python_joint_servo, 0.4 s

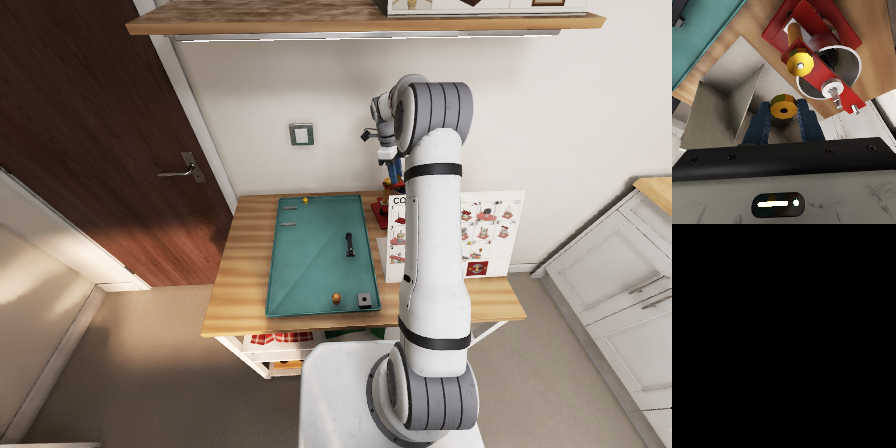R joints 2 42 76 -17 73 -52, 658 -80 1100, -19 -28 -94, 84 -54 0, 31. Torso joints 610. Base. Head -2 50. Camera 1 147 1638, 65 -2 -76, -4 -100 0
arm.servo_j([0.027, 0.733, 1.332, -0.303, 1.279, -0.906])
arm.gripper.move(0.031)
torso.move(0.610)
base.move(0.000, 0.000, 0.000)
head.move(-0.037, 0.867)

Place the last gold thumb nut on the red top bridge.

arm.servo_j([0.123, 0.797, 1.182, -0.369, 1.239, -1.271])
arm.gripper.move(0.000)
